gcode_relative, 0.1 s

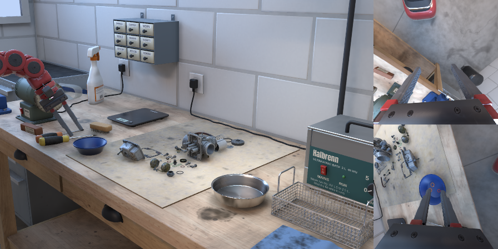R 518 -402 88, 1 -51 -86, -31 81 -49, 25. L 655 170 217, 0 0 -100, 0 100 0, 80. Camera -819 -814 526, 95 3 -30, 3 -100 0

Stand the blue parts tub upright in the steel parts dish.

T1 G91 G1 X0.4 Y5.7 Z-2.1 A-0.7 B0.8 C0.3 S24.8
